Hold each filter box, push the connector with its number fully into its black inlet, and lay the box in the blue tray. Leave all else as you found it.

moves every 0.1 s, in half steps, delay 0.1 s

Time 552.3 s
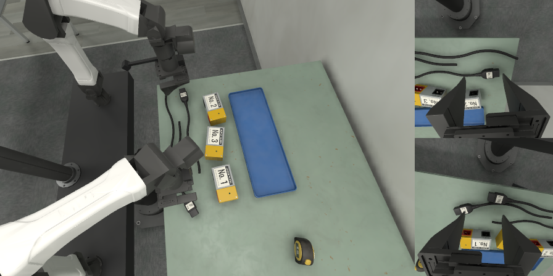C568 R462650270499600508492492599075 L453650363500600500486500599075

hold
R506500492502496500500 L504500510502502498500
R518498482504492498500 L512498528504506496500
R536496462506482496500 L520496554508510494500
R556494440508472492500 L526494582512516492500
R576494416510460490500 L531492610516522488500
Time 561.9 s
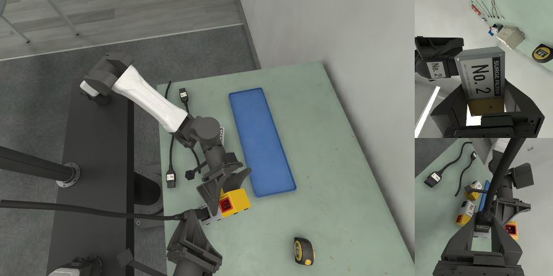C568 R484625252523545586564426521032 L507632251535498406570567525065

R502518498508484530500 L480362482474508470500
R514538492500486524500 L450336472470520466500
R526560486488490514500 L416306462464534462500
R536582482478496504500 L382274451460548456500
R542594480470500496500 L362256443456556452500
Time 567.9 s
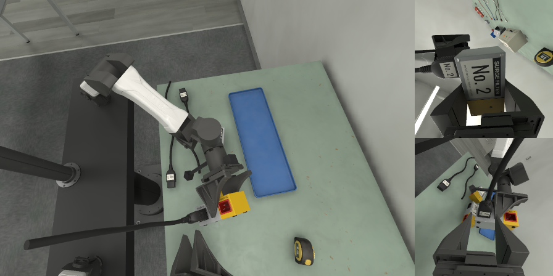C568 R486622241509542590573436523047 L506631250532499405569569522065

R532542512474510528500 L490424554514508466500
R540564530464514538500 L490436584528512460500
R554588556456518548500 L485446614540514456500
R566606576450524552500 L481454634548516454500
R571618592450526550500 L475456642554518454500
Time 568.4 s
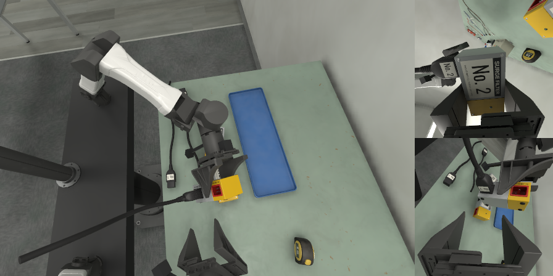C568 R494634247503563577588462528075 L502635266525521406579553533065

R569622598452526548500 L473458644556520454500
R555616596458522542500 L469466642556520456500
R540604586464518536500 L471472642556520456500
R526582568472512526500 L473476642558520456500
R518560550480508518500 L473478642560520456500
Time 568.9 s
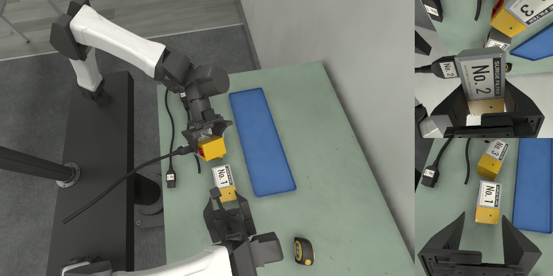C568 R506657266490584553598499519075 L494641300522561424591516539065

R510534530488504510500 L477484642562520458500
R504518514 L483488642564520458500
L491492642564524462500
L501496640562530468500
L517506630558538482500
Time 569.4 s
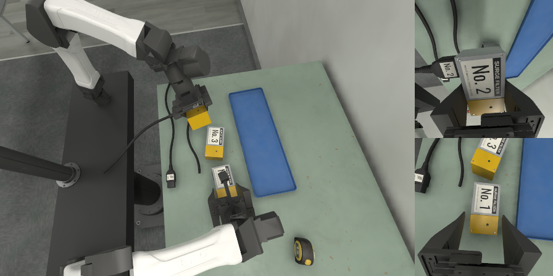C568 R508663271487587548599506516075 L486646333528588461596479521065

L533516618554546494500
L545526604550554506500
L553534592544560516500
L556542580538556518500
L550550568530548518500
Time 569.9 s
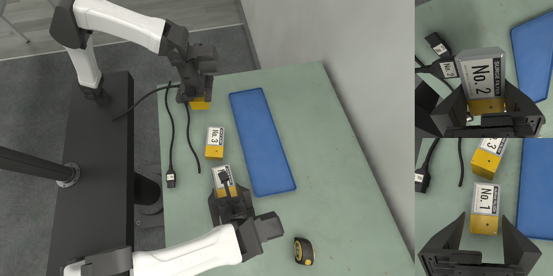C568 R508663271487587548599506516075 L490656357510599489597488477065

L538554550522534510500
L528550534516522504500
L522534520
L518518510
L514502506
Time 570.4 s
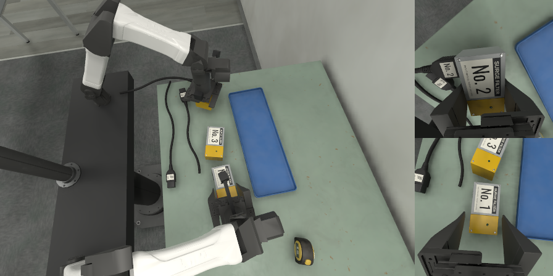C568 R508663271487587548599506516075 L494670364498600499590502457065

hold
hold
hold
L516486508
L520492508504502494500
L520500508504502496500
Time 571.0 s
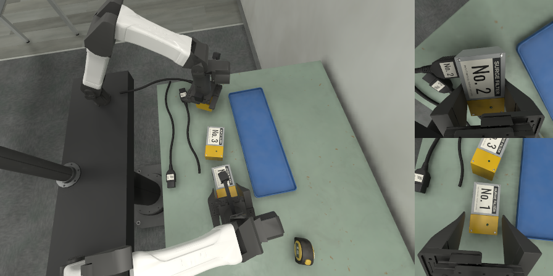C568 R508663271487587548599506516075 L494672364498600499590502457065

L522504508
L520504508
L520504508
L516502508502502492500
L512504506502500496500
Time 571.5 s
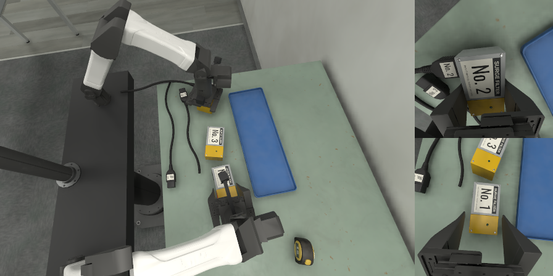C568 R508663271487587548599506516075 L495677365496600499590503457065

L506510502
L500516498502500498510
L500518500
hold
hold
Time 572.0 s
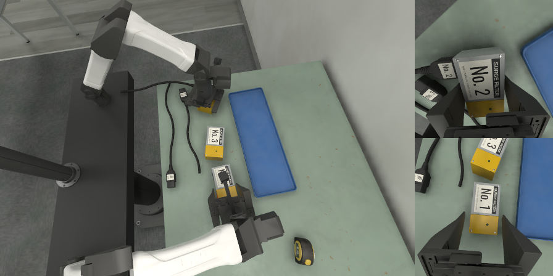C568 R508663271487587548599506516075 L495679364497600499590502457075

L498504502
L500494500
L500478500
L502454502502498500500
L504430500504496498500
L496404500506488496500
L482386506506474494500
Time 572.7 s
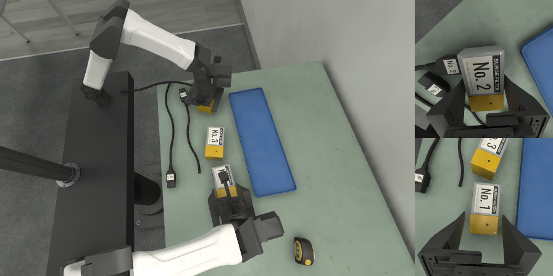C568 R508663271487587548599506516075 L494674364496600500591504458075

L456378512510452494500
L432378516514432492500
L414382516516414490500
L410386515516400486500
L416408516516392480500
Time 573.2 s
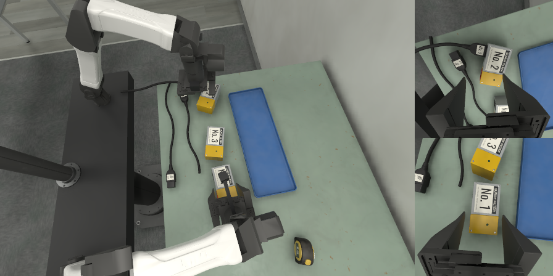C568 R508663271487587548599506516075 L485650366499600507600501494075

L432432514514388476500
L456460506512386470500
L476480500510386466500
L486494498510384464500
L492498496510384462500
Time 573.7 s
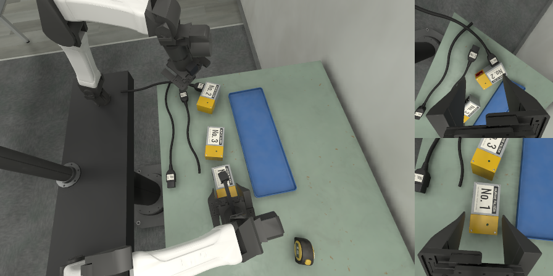C568 R508663271487587548599506516075 L472636368507598519570481569075

L496502496508384460500
L500510494508386458500
L514528494508388458500
L530550490508390456500
L556576486506394452500
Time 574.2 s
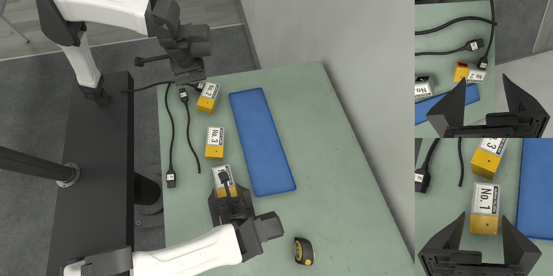C568 R508663271487587548599506516075 L472638367511593535487467593075

L574598482504398450500
L580608482504408452500
L572602484504422456500
L558580486502442464500
L544556488502460474500
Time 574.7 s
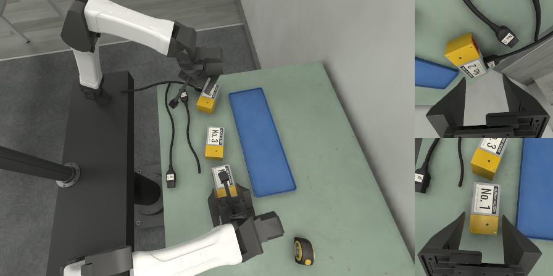C568 R508663271487587548599506516075 L486657364513587547420481557075

L526532492502476486500
L512518496
hold
L504504500500500498500
hold
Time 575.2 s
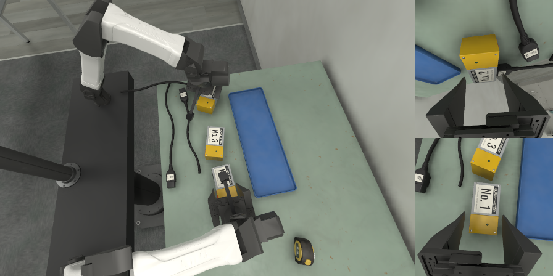C568 R508663271487587548599506516075 L491664362514585551409490541075

hold
L500512498
L498522498502500502500
L498538498
L500550498
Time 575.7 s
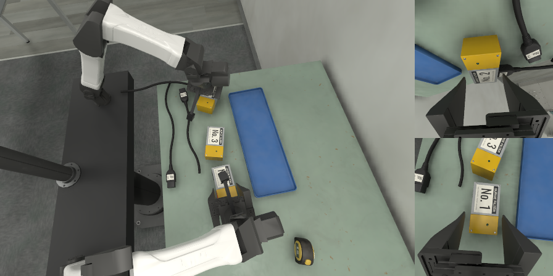C568 R508663271487587548599506516075 L492665362515585551409491541075

L500558498
L500558498
L498548498
L498534500502500500460
L498520500502500500460
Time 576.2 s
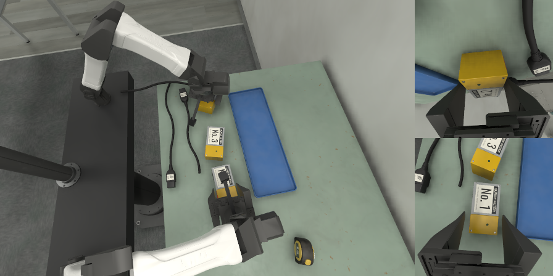C568 R508663271487587548599506516075 L492675362514585551409490541075

L500512500502500500460
L500512498500500500490
L502506500500500498490
L512476504504500492490
L522442506508500488500
L524412512508502488500
L526386514506506486500
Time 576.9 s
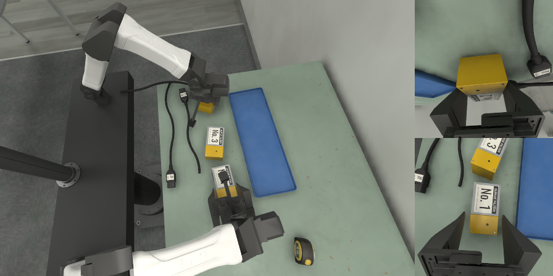C568 R508663271487587548599506516075 L491675362513584552409489541066

L536372516504516484500
L550374522502528484500
L574396530502544484500
L596420533504560486500
L616436523504574486500
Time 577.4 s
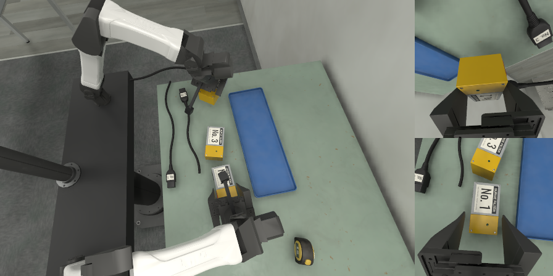C568 R508663271487587548599506516075 L498659365525585546419492558066

L634442509506580484500
L646448491506582482500
L648456479506578482500
L636468467506568482500
L620476463504556480500
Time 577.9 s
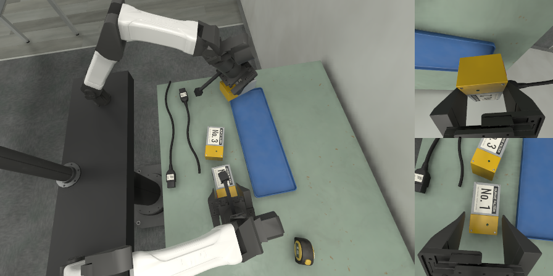C568 R508663271487587548599506516075 L522657363546585524465493593066

L596484473504540480500
L578486478504526478500
L558482488
L542480494502506480500
L532482498
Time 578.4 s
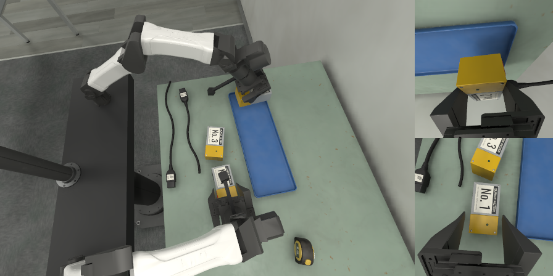C568 R508663271487587548599505516075 L534663358552584512488493599066

hold
hold
hold
L532454498
L532460498502502478500
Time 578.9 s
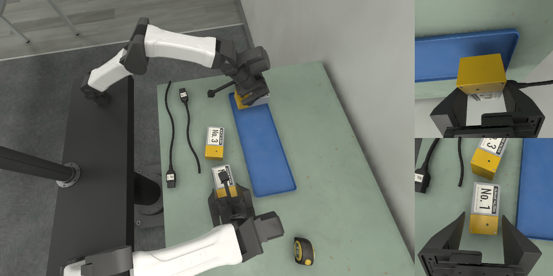C568 R508663271487587548599506516075 L533666358551585512489493599066

L532474500
L530482502502502478500
L532482500502504476500
L534478498
L532472496502502478500
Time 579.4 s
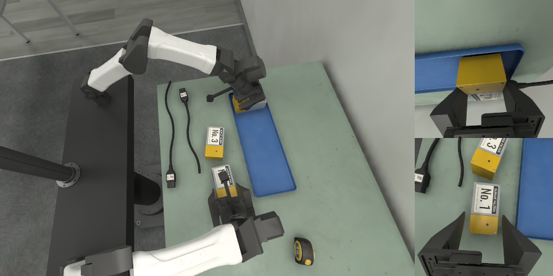C568 R508663271487587548599505516075 L532675358551585511490493599066

L524482500502500486500
L506490500502502496500
L494498500502502502510
L490500500502502504500
hold
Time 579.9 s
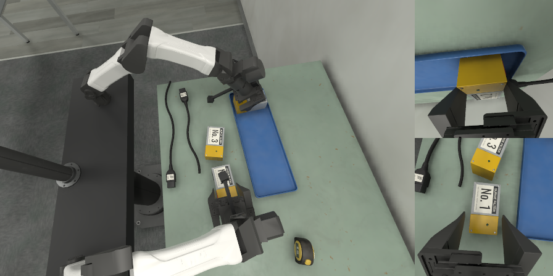C568 R508663271487587548599505516075 L532676357552585511491493599075

hold
hold
hold
hold
L496488500
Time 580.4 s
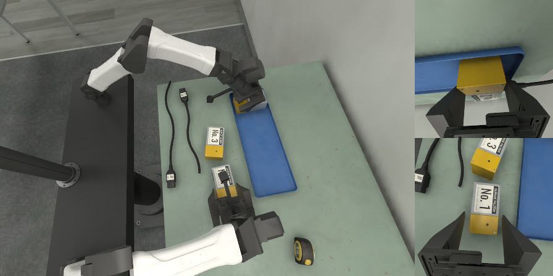C568 R508663271487587548599505516075 L532676357552585511491493599075

L494474498
L496452496
L500430496500504500500
L490408490500512498500
L474398476498522498500
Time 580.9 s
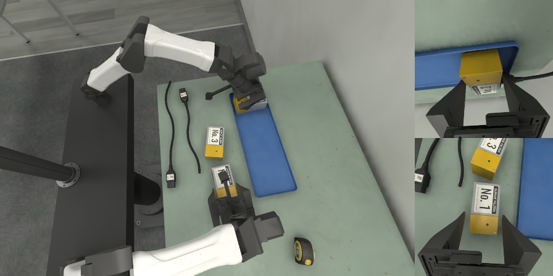C568 R508663271487587548599506516075 L531671357550586511492492599075

L458402456496538496500
L440418434494554494500
L413450411494568496500
R500506498 L391478393494576496481
L377500383494580496500
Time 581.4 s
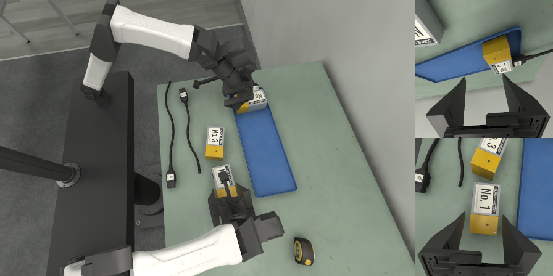C568 R508663271487587548599505516075 L522653347554584493521495598075

L371512379494580496500
L371516379494580494500
L371520377494578494500
L373528375494576494500
L377534373494574494500
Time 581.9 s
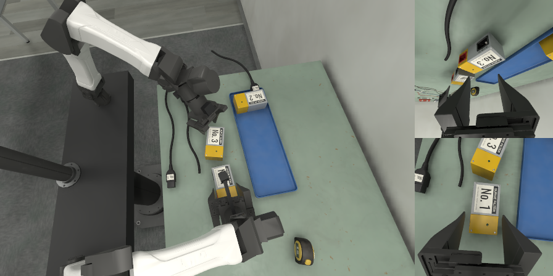C568 R508663271487587548599505516075 L493655317540581457576497565056

L377538375494574496500
L381538379496570496500
L389540389496564496500
L401538403496556496500
L424532426496542498500
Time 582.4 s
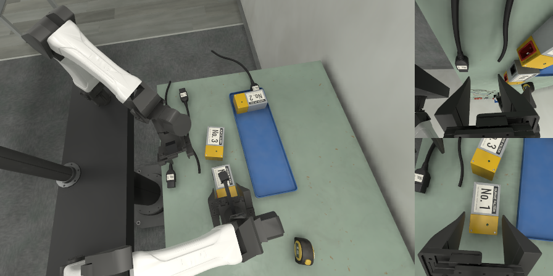C568 R508663271487587548599505516075 L469664291515578439598496519056

L446528448498530500500
L468520470500518500500
hold
hold
hold
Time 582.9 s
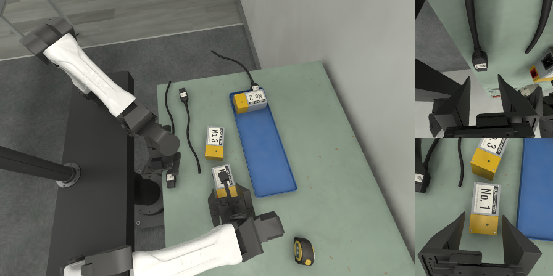C568 R508663271487587548599505516075 L461667282506577436600495502056

R500518502 L490516500500502502500
R500532504 L486528500500502504500
R500548504 L484540500
R498558506500500502500 L486546498
R496562506 L488550498498500502500
R496560504 L492550500
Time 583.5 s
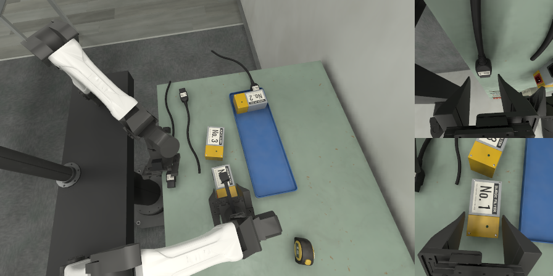C568 R508669272487587548599506516075 L458672282504577436600496502056

R496548502 L494542500
R496536502500500502460 L494532500500502502460
R496522504500500502460 L496520500500500502460
R496514504500500502460 L496512500500500500460
R496512502500500502490 L496514504502500502490
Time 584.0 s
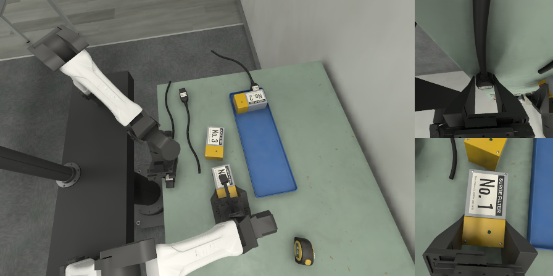C568 R508677272487587548599506516066 L458679282504576435600496502032

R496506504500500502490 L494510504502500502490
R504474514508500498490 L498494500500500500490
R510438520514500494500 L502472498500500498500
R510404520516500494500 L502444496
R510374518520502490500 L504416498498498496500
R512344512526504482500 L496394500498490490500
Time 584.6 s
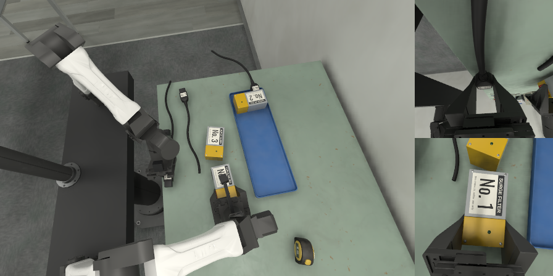C568 R507673272486586549599507515066 L457675282503577436600497502032

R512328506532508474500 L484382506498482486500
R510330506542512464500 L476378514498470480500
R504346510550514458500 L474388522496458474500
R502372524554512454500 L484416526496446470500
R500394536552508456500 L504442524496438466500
